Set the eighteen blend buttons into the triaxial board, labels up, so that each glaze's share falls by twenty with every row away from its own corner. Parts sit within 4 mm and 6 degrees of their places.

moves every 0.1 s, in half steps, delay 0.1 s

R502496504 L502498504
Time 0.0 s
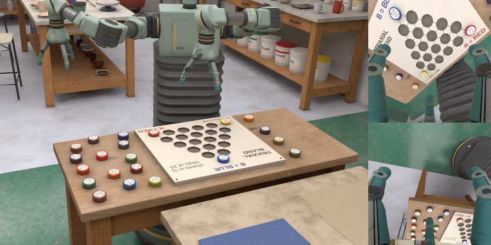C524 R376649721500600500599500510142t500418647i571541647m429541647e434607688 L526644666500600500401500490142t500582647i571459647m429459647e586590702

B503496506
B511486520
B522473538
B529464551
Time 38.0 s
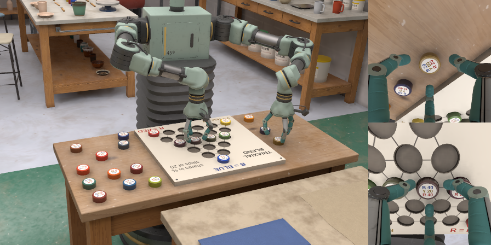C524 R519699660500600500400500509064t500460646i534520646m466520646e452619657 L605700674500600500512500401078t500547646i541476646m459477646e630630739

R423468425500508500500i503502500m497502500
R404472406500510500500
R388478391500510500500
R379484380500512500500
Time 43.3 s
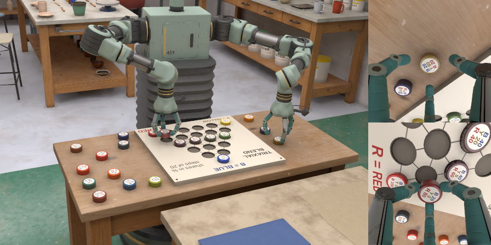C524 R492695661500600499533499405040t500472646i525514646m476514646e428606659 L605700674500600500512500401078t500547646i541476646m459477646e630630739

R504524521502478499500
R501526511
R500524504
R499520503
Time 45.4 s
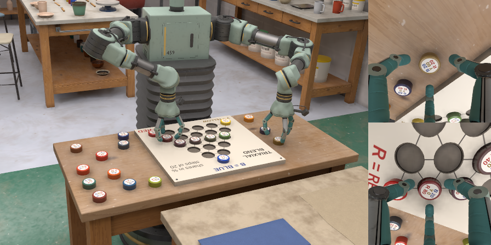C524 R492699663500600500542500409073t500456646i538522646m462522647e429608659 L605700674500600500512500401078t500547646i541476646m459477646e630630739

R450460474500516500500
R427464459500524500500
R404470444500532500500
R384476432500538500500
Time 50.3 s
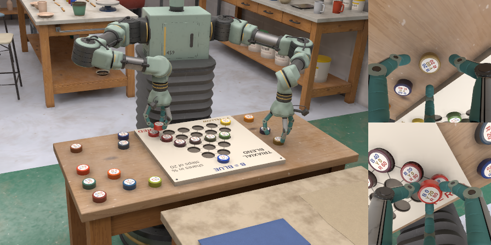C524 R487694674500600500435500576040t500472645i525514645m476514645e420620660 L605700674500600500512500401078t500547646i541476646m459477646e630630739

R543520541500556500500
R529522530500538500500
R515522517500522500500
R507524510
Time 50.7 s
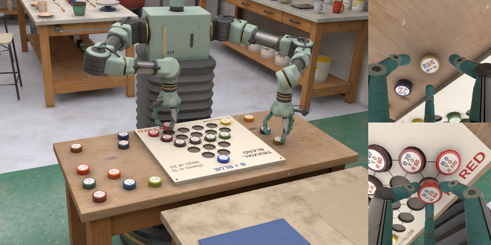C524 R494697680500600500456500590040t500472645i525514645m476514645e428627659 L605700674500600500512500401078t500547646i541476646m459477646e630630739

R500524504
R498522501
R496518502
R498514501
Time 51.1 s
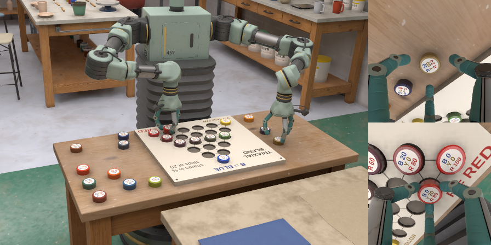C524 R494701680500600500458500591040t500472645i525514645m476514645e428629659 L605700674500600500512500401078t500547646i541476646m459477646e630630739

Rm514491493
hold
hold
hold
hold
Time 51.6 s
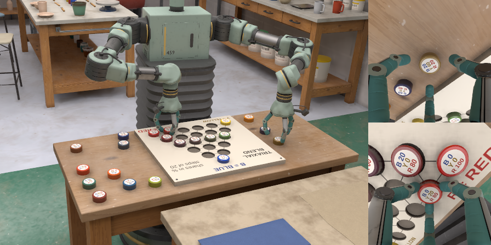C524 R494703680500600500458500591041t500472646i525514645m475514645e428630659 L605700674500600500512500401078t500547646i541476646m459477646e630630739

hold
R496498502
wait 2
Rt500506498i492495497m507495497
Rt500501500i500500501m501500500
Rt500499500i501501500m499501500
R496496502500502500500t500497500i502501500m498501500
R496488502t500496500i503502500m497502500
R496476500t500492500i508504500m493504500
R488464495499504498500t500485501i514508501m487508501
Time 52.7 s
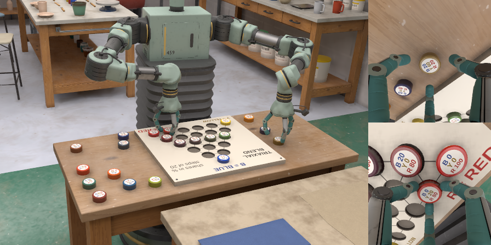C524 R494702680500600500458500591048t500467646i528516646m472516646e428630659 L605700674500600500512500401078t500547646i541476646m459477646e630630739

R477458485499508498500
R454458472500518500500t500492500
R428462456500528500500t500497500m496502500
R398468438500540500500i501501500
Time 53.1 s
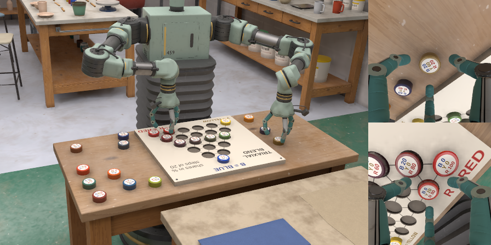C524 R491697678500600500462500592075t500454647i540522647m461522647e424626659 L605700674500600500512500401078t500547646i541476646m459477646e630630739

R375476423500548500500t500499500m499501500
R360492412500554500500
R357506410500556500500
R370520419500552500500
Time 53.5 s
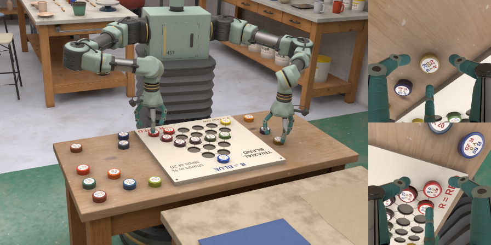C524 R471693665500600500488500599078t500453647i541523647m459523646e399623669 L605700674500600500512500401078t500547646i541476646m459477646e630630739

R388528432500544500500
R418534450498532501500
R441534465498522501500
R468526481
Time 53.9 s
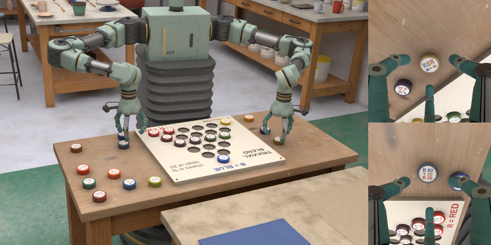C524 R455697655501600500510499599078t500452647i541523647m459523646e389625676 L605700674500600500512500401078t500547646i541476646m459477646e630630739

hold
hold
hold
hold
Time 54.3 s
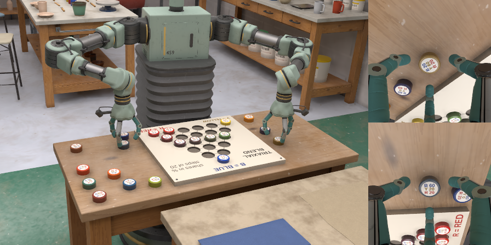C524 R451701652500600500515500599078t500452647i541523647m459523646e387626678 L605700674500600500512500401078t500547646i541476646m459477646e630630739

hold
hold
hold
R503496501
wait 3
R499498503
hold
R499502503t500504500i496498500m504498500
R499516503t500512500i489494500m510494500e506502495
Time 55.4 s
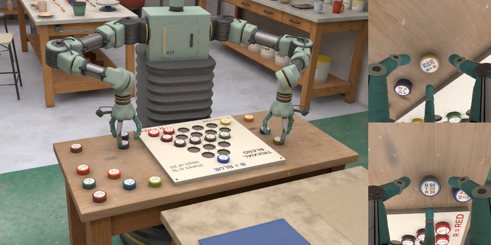C524 R451700652500600500515500599078t500452647i541523647m459523646e387626678 L605700674500600500512500401078t500547646i541476646m459477646e630630739

R499532503t500512500m510494500
R500532504t500512500i489494500m510494500
Rt500511500i490495500m510494500
Rt500504499i494497498m505497499
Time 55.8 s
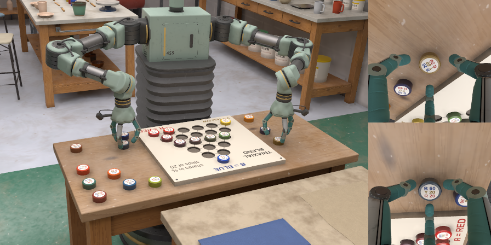C524 R451705652500600500515500599051t500467647i529516647m471517647e388627677 L605700674500600500512500401078t500547646i541476646m459477646e630630739

R499500503t500502500i497498500m502499500
Rt500503499i496497499m504498499
Rt500510497i489493496m511494496
R498490501t500515495i482489492m518490493
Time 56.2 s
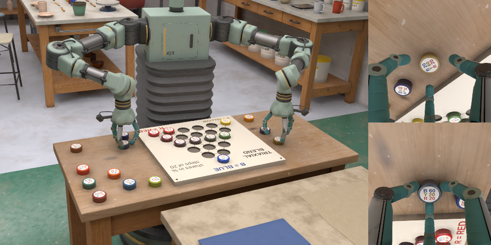C524 R451705653500600500515500599042t500471646i525514647m475514646e388628677 L605700674500600500512500401078t500547646i541476646m459477646e630630739

R501480502t500516494i481489491m519489491
R510464502500496500500i481489491
R523454501500488500500
R548448502500474500500
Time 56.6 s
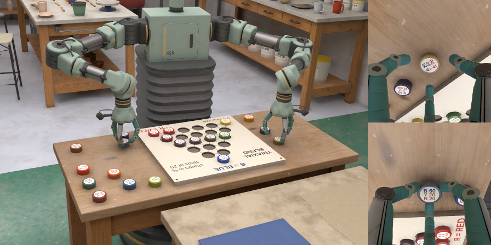C524 R452702652500600500513500599040t500472646i524514646m476514646e388626677 L605700674500600500512500401078t500547646i541476646m459477646e630630739

R571450502500460500500
R602452501500442500500
R624456501500430500500
R647466501500418500500
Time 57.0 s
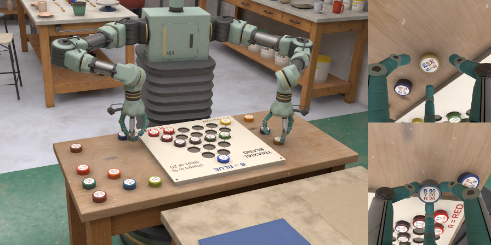C524 R463695652500600500492500600040t500472646i524514646m476514646e394623672 L605700674500600500512500401078t500547646i541476646m459477646e630630739

R658476501500410500500
R666486502500406500500
R667492501500406500500
R667498501500406500500
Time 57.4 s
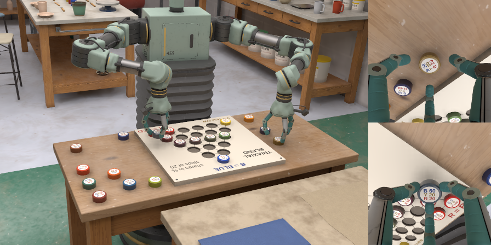C524 R491692652500600500441499581040t500472646i524514646m476514646e423619659 L605700674500600500512500401078t500547646i541476646m459477646e630630739

R666502502499406498500
R661506502499408498500
R652510502499412498500
R632516502499424498500
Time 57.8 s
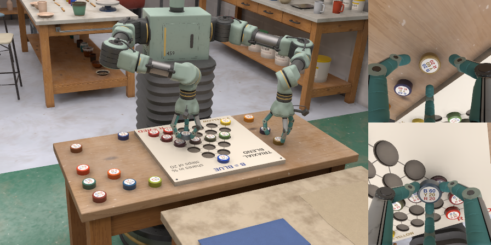C524 R514693652499600500412499548040t500472646i524514646m476514646e442618657 L605700674500600500512500401078t500547646i541476646m459477646e630630739

R609518502499436498500
R580522502499452498500
R553522502499466498500
R528524501
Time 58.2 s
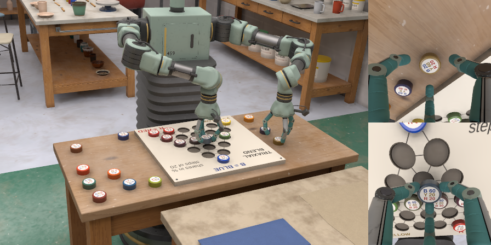C524 R533697651500600500401500513040t500472646i524514646m476514646e465620659 L605700674500600500512500401078t500547646i541476646m459477646e630630739

R512524501
R503522501
R498520501
R499516503
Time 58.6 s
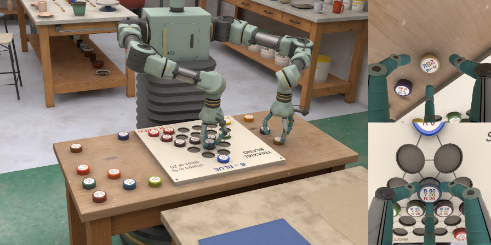C524 R534701651500600500400500510040t500472646i524514646m476514646e467622659 L605700674500600500512500401078t500547646i541476646m459477646e630630739

R496514502
hold
hold
hold
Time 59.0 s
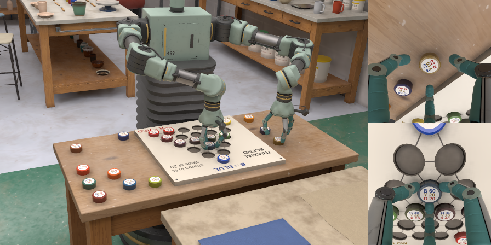C524 R534703651500600500400500510040t500472646i524514646m476514646e467624659 L605700674500600500512500401078t500547646i541476646m459477646e630630739

Rt500511496i486492494m514492494 L498516501t500496500i497502500m504502500
R496498502t500504499i495497499m505497499 L499532503t500488500i490506500m510506500
Rt500499500i501500500m499500500 L499534503t500488500i490506500m510506500
R498496501t500498500i502501500m498501500 Lt500488500i490506500m510506500
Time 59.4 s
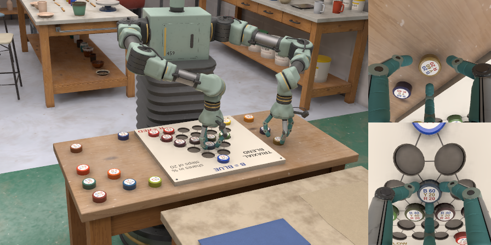C524 R534702651500600500400500510042t500471647i524514646m475514646e467624659 L605704674500600500512500401061t500538646i533481647m467481646e630632739

R498488501t500497500i503502500m497502500 L498506501t500489500i490506500m510506500
R496476502t500496500i503502500m497502500 Lt500498499i496502499m504502499
R490464498t500489500i511506500m490506500 Lt500494498i491505497m509505497
R479460495500502500500t500485500i514508500m487508500 Lt500490496i486508494m514508494
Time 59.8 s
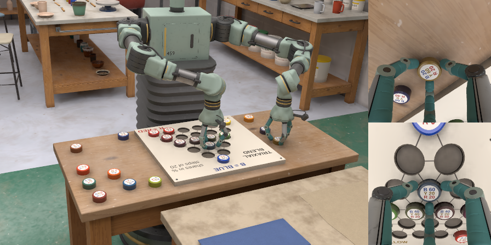C524 R534700651500600500400500510054t500464647i529517646m470517646e466622659 L605705674500600500512500401043t500530646i526485646m474485646e630632739

R462460488500506500500 L496488502t500486496i483510493m517509493
R444466479500510500500 L496478502500502500500i485509493
R423470468500514500500 L492464502500508500500
R403476460500516500500 L486454503500516500500t500488495m515509493
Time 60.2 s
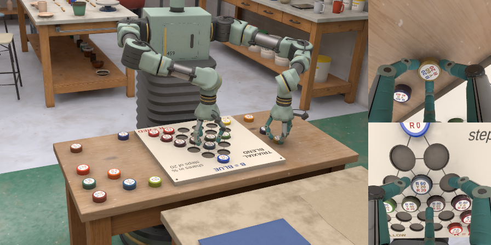C524 R529695649500600500401500513077t500453646i540523646m460523646e462619658 L605704674500600500512500401040t500528646i524486645m476486645e630632739

R388482454500518500500 L471450506500530500500
R379486450500520500500 L457450509500546500500
R374488448500522500500 L442452510500566500500
R371490447500522500500 L428458513500584500500
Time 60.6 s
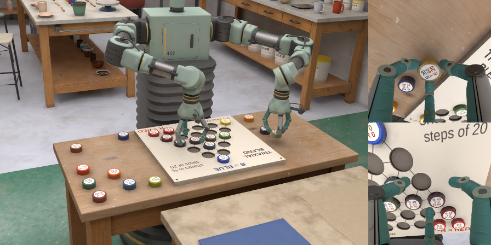C524 R510692640500600500403500524078t500453646i541523646m459523646e443616657 L600696675500600500490500400040t500528645i524486645m476486645e630627738

R371492447500522500500 L417468514502596499500
R372494444500522500500 L411478515500604500500
R373494446500522500500 L406486515500610500500
R372496444500522500500 L404490516501612502500
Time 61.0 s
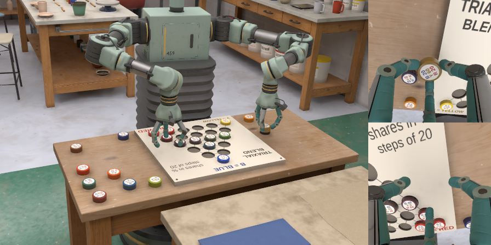C524 R490692632500600500407500536078t500453646i541523646m459523646e426615659 L587692677500600500440500420040t500528645i524486645m476486645e628623734

R373496446500522500500 L404492516500612500500
R373498446500522500500 L404494516500612500500
R374498448500522500500 L404496516500612500500
R372500449499522503500 L406496515501612502500
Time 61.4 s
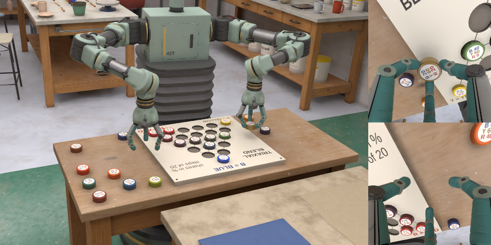C524 R472692624501600500411501545078t500453646i541523646m459523646e416615661 L574692679500600500407500462040t500528645i524486645m476486645e625621728

R374502448499522503500 L406498515501612502500
R373502446498522501500 L406500515500610500500
R373502446500522500500 L407502516500612500500
R374504448500522500500 L407504516500610500500
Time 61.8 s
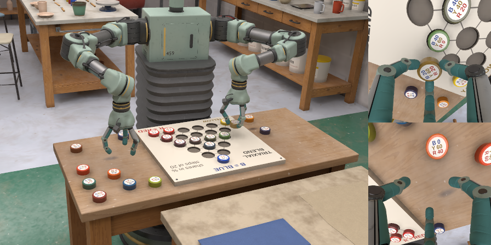C524 R450692614500600500418500557078t500453646i541523646m459523646e404616666 L557692681500600500404500529040t500528645i524486645m476486645e616617717

R379508450500520500500 L410506517501608502500
R386514453498520501500 L415510515501602502500
R402520458498516501500 L426514513501588502500
R417526466498514501500 L438516512498574501500
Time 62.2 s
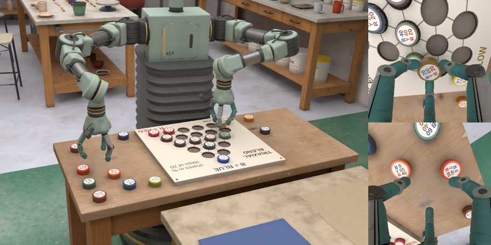C524 R431695606501600500425500566078t500453646i541523646m459523646e401618668 L543694683500600501435500576040t500528645i524486645m476486645e606615708

R441530477498510501500 L455518510498556501500
R459530485498508501500 L471520508498538501500
R478520493 L485522506500522500500
R490510498 L493524504
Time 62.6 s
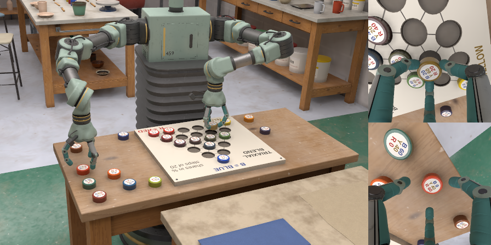C524 R423700603500600500428500569078t500453646i541523646m459523646e401622668 L537697684500600500457500590040t500528645i524486645m476486645e601616704

L499524503
L502522504
L502518504
L502514504
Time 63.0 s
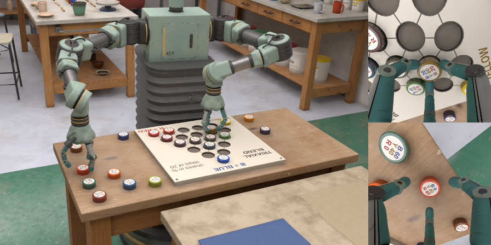C524 R422700602500600500428500569078t500453646i541523646m459523646e401622668 L537701684500600500458500591040t500528645i524486645m476486645e600618704

L501508502
hold
hold
hold
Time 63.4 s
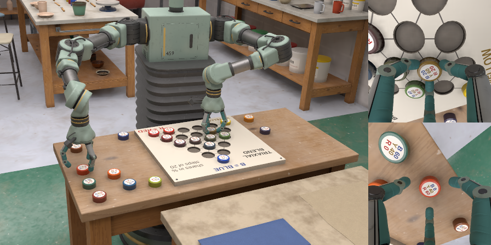C524 R422700602500600500428500569078t500453646i541523646m459523646e401622668 L537702684500600500458500591040t500528645i524486645m476486645e600620704

hold
hold
L502498504
R503494505 L505498504
Li485508494
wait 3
R502516504t500508500i493496500m507496500 Lt500494498i492504497m507505497
